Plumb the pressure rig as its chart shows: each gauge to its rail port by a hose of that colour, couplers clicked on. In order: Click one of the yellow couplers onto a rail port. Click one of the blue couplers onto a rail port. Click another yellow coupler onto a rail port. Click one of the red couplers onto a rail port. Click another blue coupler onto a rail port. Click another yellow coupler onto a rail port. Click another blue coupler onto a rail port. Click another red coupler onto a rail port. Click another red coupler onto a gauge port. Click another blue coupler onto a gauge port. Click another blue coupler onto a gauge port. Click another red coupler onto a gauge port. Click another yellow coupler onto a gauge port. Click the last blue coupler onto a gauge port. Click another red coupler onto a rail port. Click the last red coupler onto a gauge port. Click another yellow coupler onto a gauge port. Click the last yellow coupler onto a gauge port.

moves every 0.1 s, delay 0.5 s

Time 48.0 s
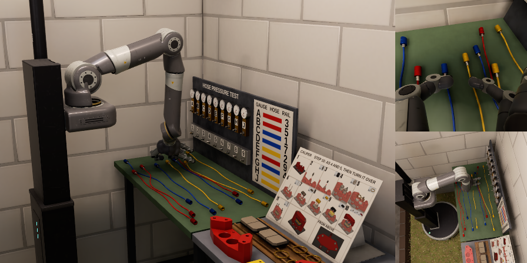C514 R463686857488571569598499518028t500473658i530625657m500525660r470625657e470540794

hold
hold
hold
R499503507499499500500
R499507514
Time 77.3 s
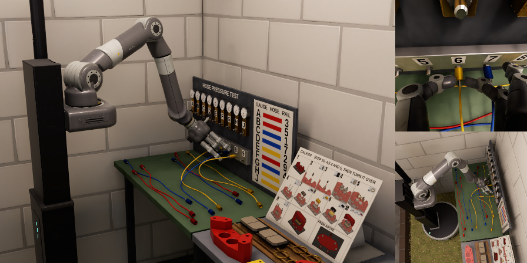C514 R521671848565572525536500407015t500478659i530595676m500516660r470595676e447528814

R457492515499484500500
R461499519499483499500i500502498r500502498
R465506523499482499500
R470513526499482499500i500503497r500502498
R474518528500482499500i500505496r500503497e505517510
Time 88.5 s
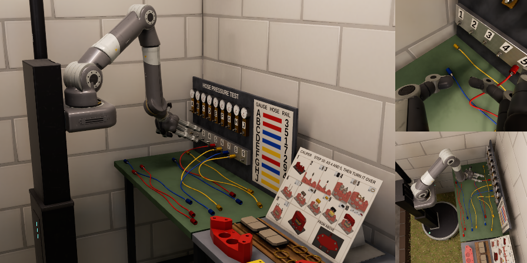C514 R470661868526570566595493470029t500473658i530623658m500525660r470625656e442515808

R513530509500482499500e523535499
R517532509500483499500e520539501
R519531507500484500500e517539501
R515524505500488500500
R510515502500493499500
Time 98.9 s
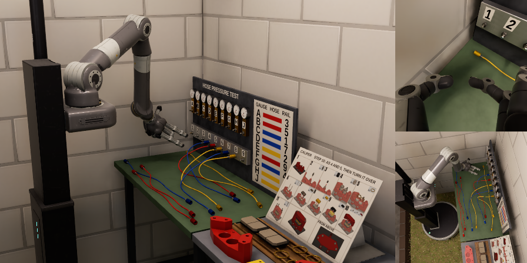C514 R455672895529571564590502456029t500473658i530621660m500525660r470624657e436529822

R513514503i500503497e506517499
R496510496i500503497e497507505
R480505490i500503497
R472501486i500503497
R469501485
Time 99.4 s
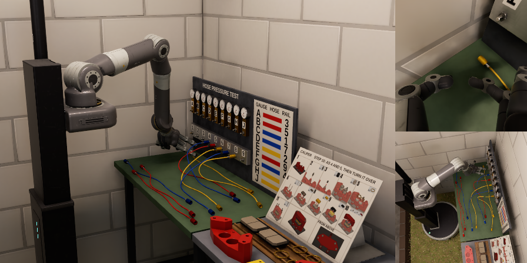C514 R468689904514571569597503477029t500473658i530619662m500525660r470624657e455549816

R470501485i500505496
R469501485
R469500485e488495509
R471498486i500505496e488493508
R482490490500501500500i500505496e493487502
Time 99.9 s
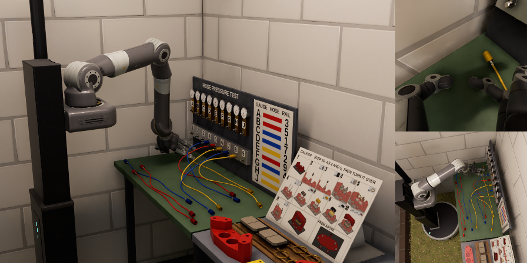C514 R463693901513571570597504478029t500473658i530616664m500525660r470625656e454552818

R497482495500502499500
R519482499499504497500
R537486501498506495500i500502498
R546494502497508494500
R548502502497509493500
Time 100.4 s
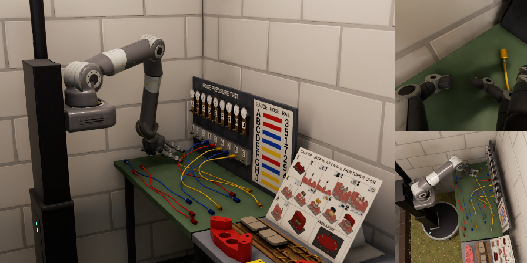C514 R446692893513571570597504478029t500473658i530621660m500525660r470625657e448548821

R541505501498508494500e493507508
R531507501498506495500e493507508
R517504500e496506505
R505501500
hold
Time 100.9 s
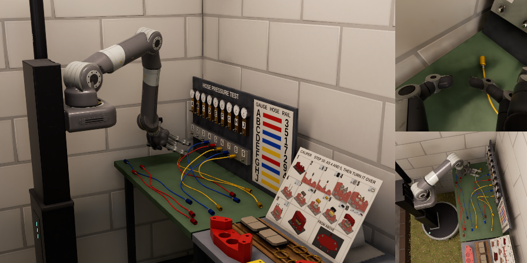C514 R456685892523571567595498470029t500473658i530623659m500525660r470625657e446541821

R500500500
R501501501
R503503504
R505506508500501500500
R508511513
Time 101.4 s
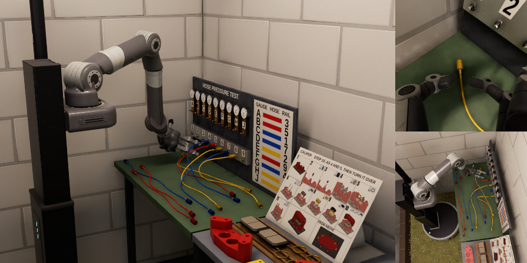C514 R473687893535570562591489461029t500473658i530623659m500525660r470625657e444544823

R510514517500501500500
R509515514
R506514510t500504500i500502498m500495500
R503511505t500505500
R501508502m500495500
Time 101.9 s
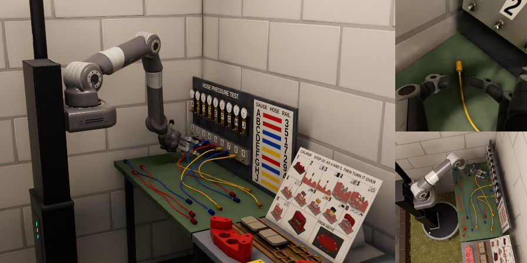C514 R474689895535570562591489460029t500473658i530623659m500525660r470625657e444546824

Rt500504500m500495500
R499501500500501500500t500503500m500495500
Rt500503500m500495500
Rt500504500m500495500
Rt500504500m500495500
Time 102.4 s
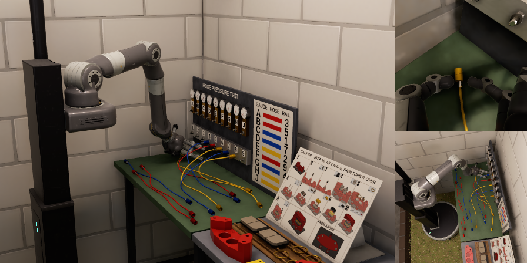C514 R478697902536570561591489460023t500475658i530622659m500522660r470625657e444555826

Rt500500499m500499499
Rt500502498i500501499m500495497r500498501
Rt500504497i500500499m500493496r500497502
R500499500t500504498i500499500r500496504
R498495499m500495498r500495504
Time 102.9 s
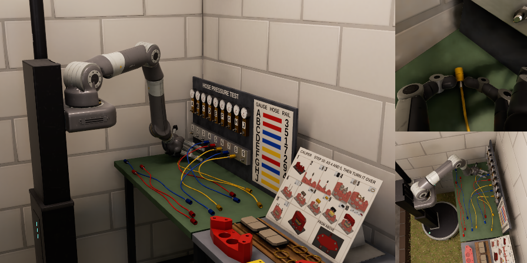C514 R478698902537570561590489459013t500479658i530622659m500516660r470625657e443556827

R496489498500501500500t500504498i500502498m500494497r500495504
R493479497501504500500i500503497m500493497r500495504
R492471497501508501500t500505498i500503498r500495504e481470505
R491468496501512501500t500506497i500501499m500492496r500494505
R491469496501515501500m500491496r500493505
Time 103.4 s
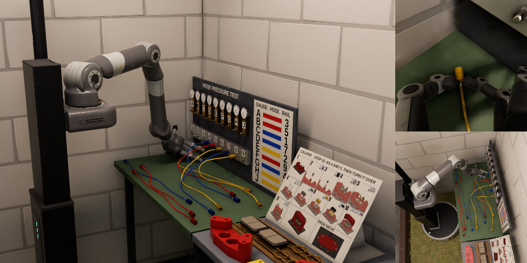C514 R478697902537570561590489459010t500480658i530618662m500513660r470623658e443556827

R490473494500516502500t500507497i500501499m500490495
R490477494500517502500m500489494r500498501
R492481494501517501500t500508496m500488493r500499501
R495484496501517501500m500487493
R502487500501517501500t500509495m500486492
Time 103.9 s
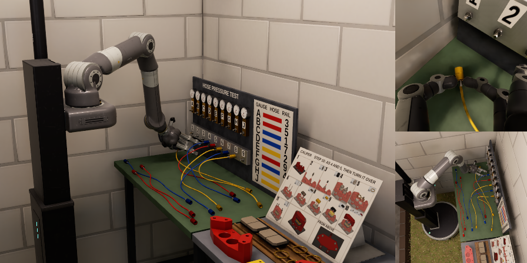C514 R474685900542570558585491449009t500481658i530615665m500513660r470615665e436544828

R508491503501518501500m500485492r500500499
R515496507501518501500m500485491r500501499
R521499511501517501500t500510495i500503498m500484491r500500499
R525502513501516501500t500511494m500483490r500498501
R526503513501514500500
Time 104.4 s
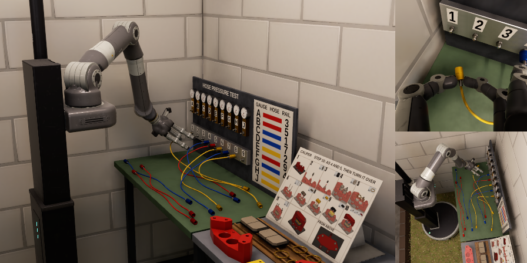C514 R470673897555571544566495425009t500481658i530613667m500513661r470611668e419533831

R521503510501511500500i500501499m500482489r500497502
R513502507501507500500t500512493i500499501m500481489r500496502
R506500503501504500500t500511494i500496503m500483490r500493504
Rt500510494i500496503m500485491r500492504
Rr500493504
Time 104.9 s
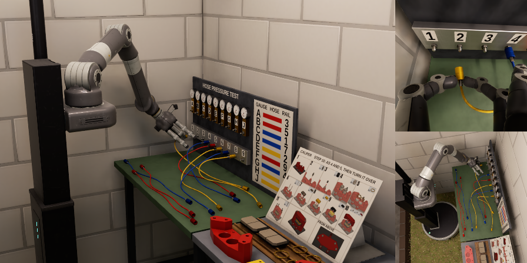C514 R479671901565572526538498408009t500481659i530614666m500513661r470610668e412538835

Ri500497502r500494503
R501500500500499500500r500495503
R502500500500498500500
R503499500500497500500i500499501
R505499501
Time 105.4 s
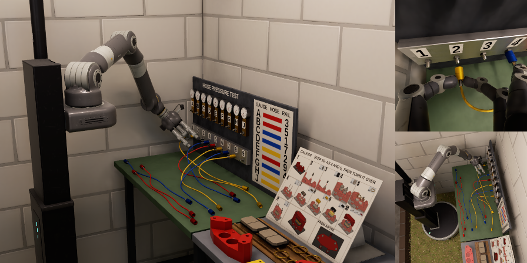C514 R486672904567572518526500404009t500481659i530612668m500513661r470603672e417544836

R506499502
R507500503
R508500503
R509500503
R511499504t500511494m500481489r500499500
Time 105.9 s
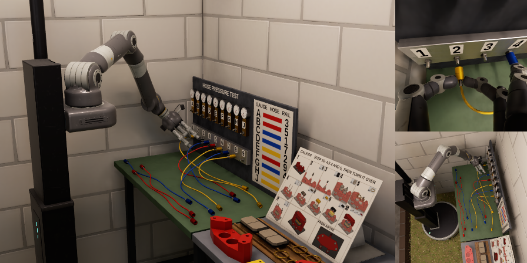C514 R486672905567572520529500404009t500481659i530608670m500513661r470596676e417544836

R513499505t500513492m500478486
R515498506t500515492m500475484
R514499505t500516491m500473482
R511498503t500518489m500470480
R508499502t500519489m500469479
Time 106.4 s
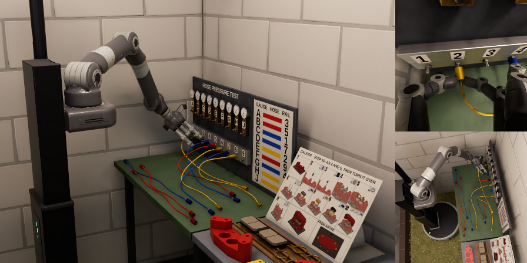C514 R489672906567572521530500405009t500481658i530606672m500514661r470595676e420545836

R505499500
R504500499
R504500500
hold
hold
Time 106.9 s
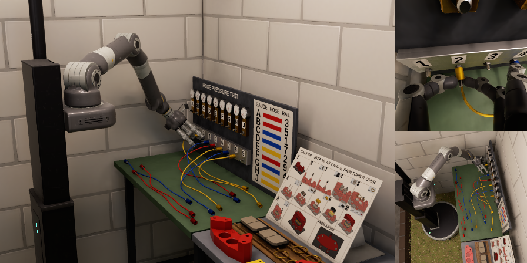C514 R491672907566572521530500405010t500482658i530606672m500514660r470594676e421546835

R501500498
R499500497t500515491m500476484
Rt500505497i500501500m500491495
Rt500500499m500501500
R500500498t500498500m500503500
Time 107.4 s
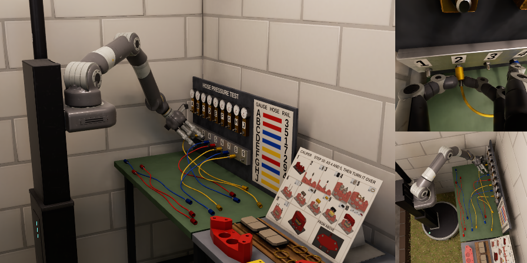C514 R491672907567572521530500405009t500482658i530606672m500514661r470594676e421546835

R500499498t500497499i500501500m500505499
R498496498t500496500m500506500
R495492497t500490501i500508494m500510500r500514493
R489485495500497500500t500494500i500511491m500508500r500517491
R483479492500494500500i500511492r500521488
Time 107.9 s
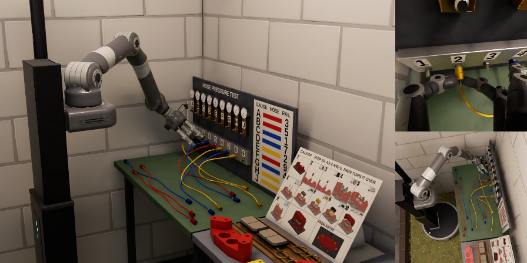C514 R491672907567572521530500405010t500480658i530606671m500513661r470594676e420545835

R476478488499490500500t500500499i500510493m500502499r500518488
R472481486499487499500i500514489r500513490
R472488486499485499500i500509492r500507493
R472497486499484500500i500507494r500504496e502479489
R473504486499484499500r500505496e514486488
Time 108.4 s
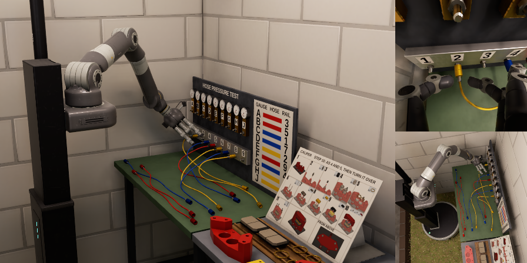C514 R487667905566571523533500406028t500473658i530610669m500524661r470607670e418541835

R472509487500483499500
R471512488500482499500
R471513489500482499500
R471514489500482499500
R471514488500482499500
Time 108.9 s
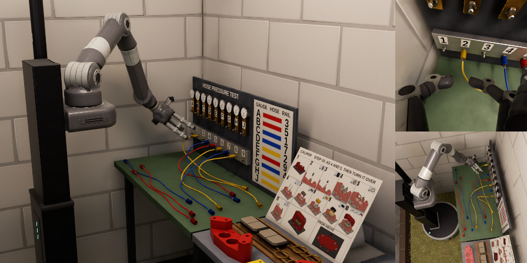C514 R473660898560571537555498416028t500473657i530623658m500525660r470620661e412524829

R471514488500482499500
R472514488500482500500e523510495
R472514488500482500500e522511495
R473514488500482499500e517513498
R472515488500482499500
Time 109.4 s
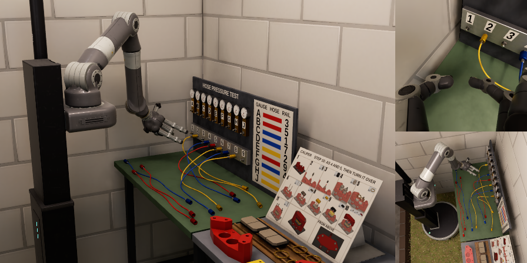C514 R457666891546570555579495439028t500473657i530625657m500525660r470625657e421523826

R472515488500483499500
R472514488500483499500
R473513489500482499500
R473514489499482499500
R472514488499482499500e502513504
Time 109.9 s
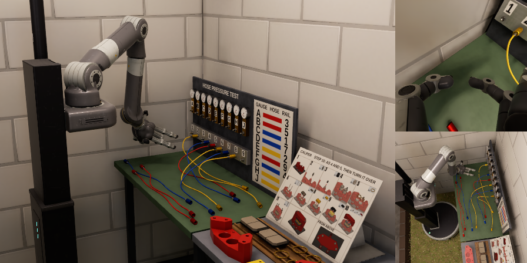C514 R441674884527570567595493469028t500473657i530625657m500525660r470625657e431528825

R473514489500483499500e501514505
R475512490500484500500e499513505
R480510492500487500500e501509503
R487506494500492500500e500506502
R494503497500496500500e500502501
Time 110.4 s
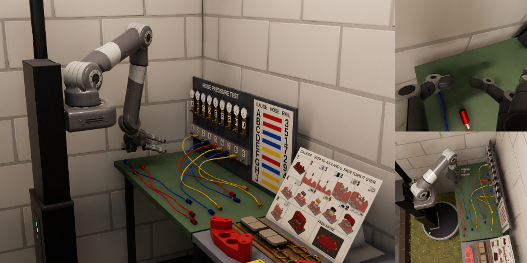C514 R423683876503570571599490506028t500473657i530625657m500525660r470625657e435536826

R498501499
hold
hold
R498505505499498500500
R496511510499497500500
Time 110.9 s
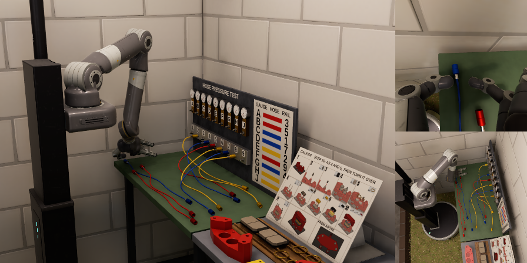C514 R412688872487570571595488529028t500473657i530625657m500525660r470625657e435542828

R495516512499497500500
R495519512500496500500t500504500m500496500
R497516508t500505500m500495500
R499510504
R499504502t500503500m500495500
Rt500503500m500495500
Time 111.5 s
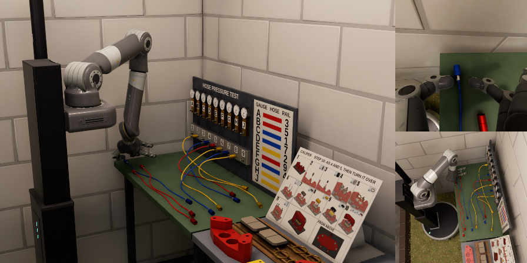C514 R411690874485570569594489532028t500473657i530625657m500525660r470625657e434544829

Rm500495500
Rt500503500m500495500
Rt500504500m500495500
Rt500501500m500499500
Rt500502498i500499501m500496497r500497502
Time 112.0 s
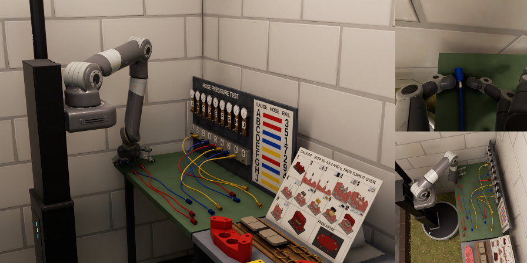C514 R409698878482570569593489535019t500478658i530625657m500520660r470625657e434551831

Rt500503498i500497502m500494497r500496503
R501499500i500497503r500495504
R501494500r500495504
R501488500t500504498i500496503e496486499
R505477502499503501500i500497502m500494497r500496503
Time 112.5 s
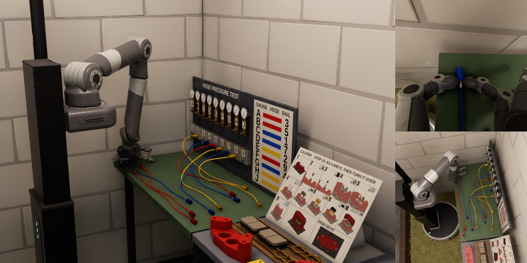C514 R409697878482570569593489535011t500480658i530625657m500515661r470625657e433551831

R510468505499507502500t500505498i500497502m500493497r500497503
R516466508499511503500t500506497i500496503m500492496r500497503
R522468511499514504500e498468488
R525472514500516504500t500507497i500496503m500490496r500497502
R526477514500517504500t500507496i500497502m500490495r500499501
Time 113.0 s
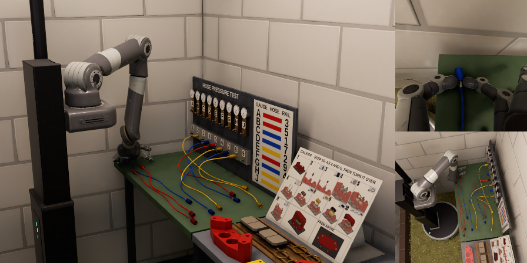C514 R409696878483570569593489535010t500480658i530622659m500514660r470620661e433548831

R526482514501518504500t500508496i500497502m500489494r500499501
R527486515501518504500i500497502m500487493r500498501
R526490516501517504500t500509495r500500499
R525492516502517504500i500498502m500486493r500500499e495496501
R526493515502518504500t500510495i500498502m500485492r500497502
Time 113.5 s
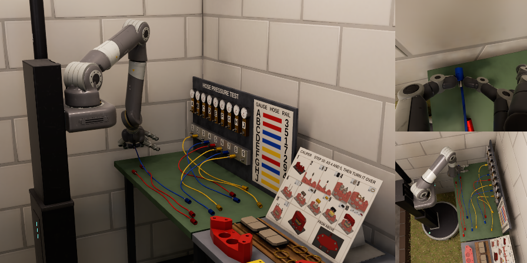C514 R418679882492571570598494517010t500480658i530616664m500514660r470616664e433531825

R526493515502518504500
R525493516502518504500t500511494i500498501m500484491r500495503
R525494516501517504500
R526494515501517504500t500512493m500483490r500497502
R526494515502518503500i500498501m500482489
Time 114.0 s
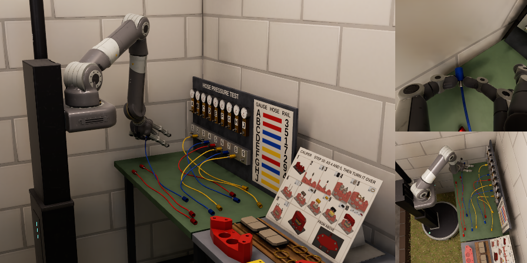C514 R434670892512570570598504480010t500481658i530612667m500513660r470614665e432526822

R525494516502518503500e483502510
R526495516502518504500t500513492i500497502m500480488r500498501e481503511
R526496516502518504500e482506511
R527499516501518503500t500514491i500497502m500479487r500497501
R527503515502517503500
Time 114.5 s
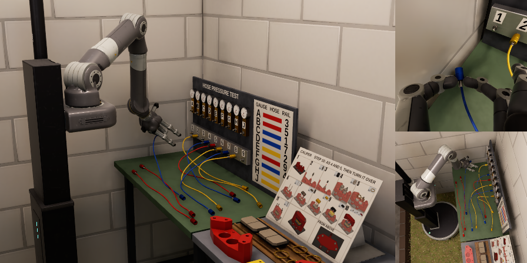C514 R447667900527570566586513451009t500481659i530609669m500513661r470608669e430525823

R526507515502517503500t500515491i500497501m500478486r500498502
R527511514502517503500
R524513514503516502500t500516490i500497501m500476484r500497502
R518512511502512501500
R512509507501507500500t500517489i500498501m500474483
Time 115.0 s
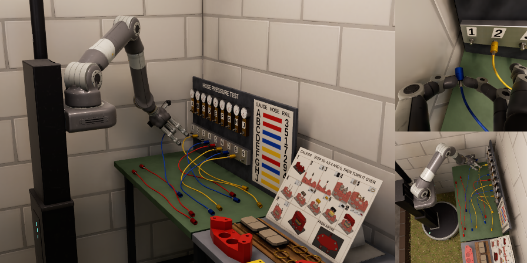C514 R464665910544571555560522423009t500481659i530606671m500513661r470606670e421528829

R506504502i500498502r500498501
R501502500501501500500t500518489i500498502m500473482r500497501
hold
Rt500519488i500497501m500472481r500497502
R501500500500500499500m500471480r500498501
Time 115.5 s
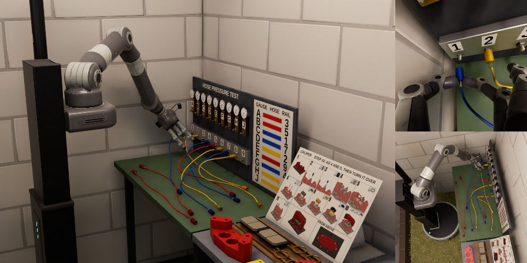C514 R477671918554572543534529410009t500481659i530602672m500514661r470603673e412542837

R503499500500502498500t500520487i500498501m500470479r500498501
R504498501500503497500i500498501r500497501
R505499502t500521486m500469477
R506500502500501499500
R508499502i500498501r500498501
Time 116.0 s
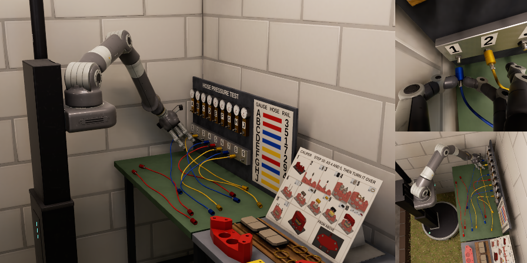C514 R478672919555571543531530410009t500481659i530600674m500513661r470600674e411544837

R508499503
R509499504
R511499504
R513498505
R516498506
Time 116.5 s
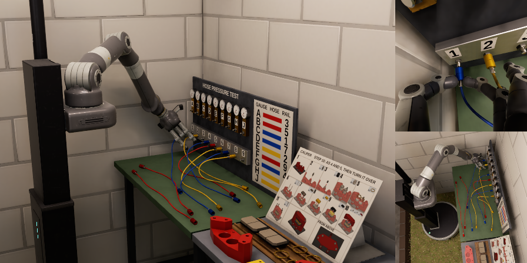C514 R480672920559570541530529409009t500481659i530597675m500513661r470597675e410546838

R514499506
hold
R509499503
R505499501
R505499500
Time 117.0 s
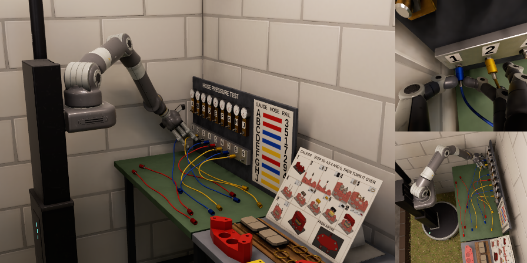C514 R483672921559570541529529409009t500482659i530595676m500514661r470595676e412548838

R504499501
hold
hold
R501499499
R498499497m500468478
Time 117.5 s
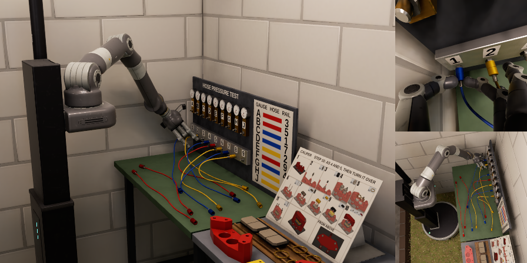C514 R484672922559570541529529409009t500482659i530595676m500514661r470595676e413548838

Rt500514491i500507496m500477485r500507497
R499500498t500502497i500517491m500496494r500517491
R499499499t500493498i500522486m500510498r500525485
R499498498t500491499i500520487m500512499r500522485
R497495497t500490500i500514489m500514501r500519485
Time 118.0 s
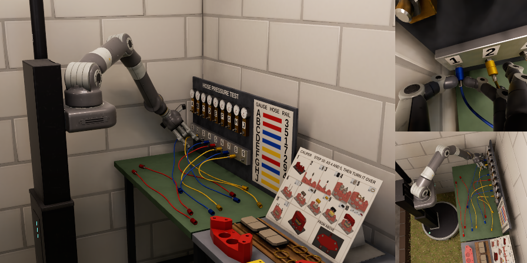C514 R484672922559570541529529409009t500482659i530595676m500514661r470595676e412548838

R495493496500499500500t500495500i500509493m500506501r500514487
R489486494499497500500t500499500r500511489
R484479490498494499500i500504496m500499500r500507493
R479476485497490498500i500502498
R477478481497487498500r500501500
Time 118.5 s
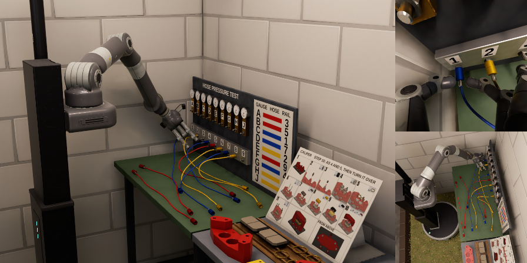C514 R484671921559569541529529409019t500477658i530616664m500519659r470617664e412547838

R478483478497484498500i500503497r500498502
R479489476496483498500r500497503
R481493474497482497500r500496504
R481497473497482497500r500495505
R483499473497482498500e533486476
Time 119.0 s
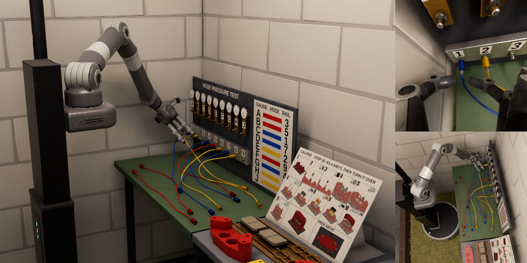C514 R476663917556569545539526411029t500473658i530623659m500525660r470632650e409535835

R484500472497482497500e533489476
R485500471498482497500e527490478
R483501472498482497500e522492480
R483502472498482497500e520494481
R485504472497482497500e519496483
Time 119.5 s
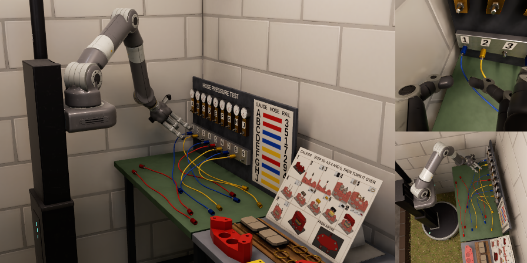C514 R465657903544569557566517427028t500473658i530622659m500525660r470627654e421519823

R485507472498482497500e520499485
R485510472498483497500
R485515472498483497500
R485520472499482496500
R485525472500482496500
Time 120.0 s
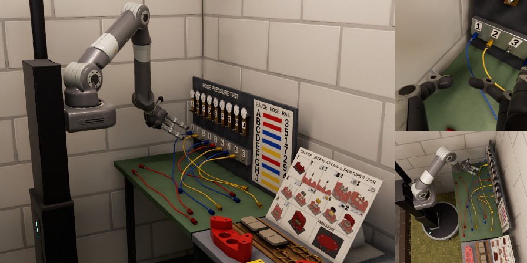C514 R455657887528570566588509453028t500473658i530622659m500525660r470625656e435514813

R485529472500483496500
R484532472500483496500e519531504
R485533473500482496500e517533506
R486533475500483497500e515533506
R487530476500485497500
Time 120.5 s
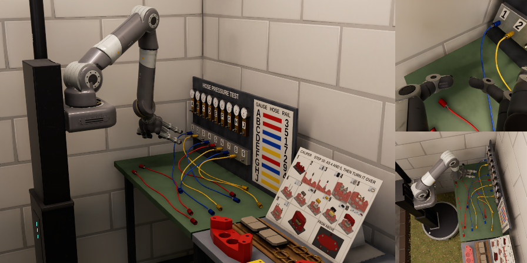C514 R446665870508571570599499489028t500473658i530622659m500525660r470625656e445517808

R490523482500489497500
R493514488500493498500
R496507494500496500500
hold
hold
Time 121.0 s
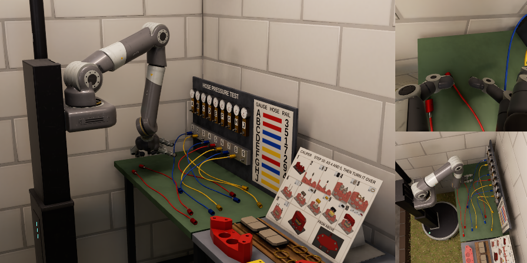C514 R437683855490570570597491522028t500473658i530622659m500525660r470625656e455534810

hold
R500501503500497500500
R500502506500493500500
R500504509500489500500
R499505511500486500500
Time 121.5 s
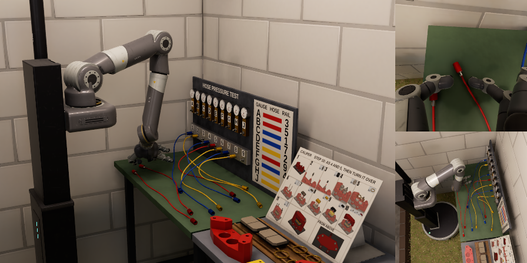C514 R435688850485570570594489532028t500473658i530622659m500525660r470625656e458542811

R498506512499485500500e492504509
R499508512499485499500e491505511
R499512509500489499500e495510509
R498514506500494500500t500504500i500502498m500496500
R498513503t500505500m500495500
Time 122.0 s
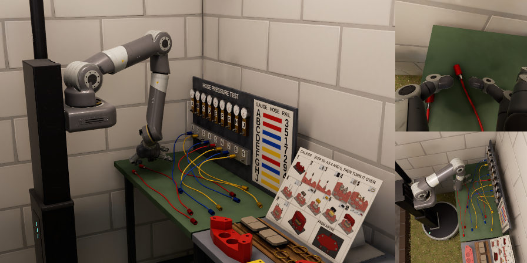C514 R434689853478570568591489541028t500473658i530622659m500525660r470625656e457542812

R499509502m500495500
Rt500504500i500503497m500495500
Rt500503500m500495500
Rt500503500m500495500
R500500500t500503500m500495500
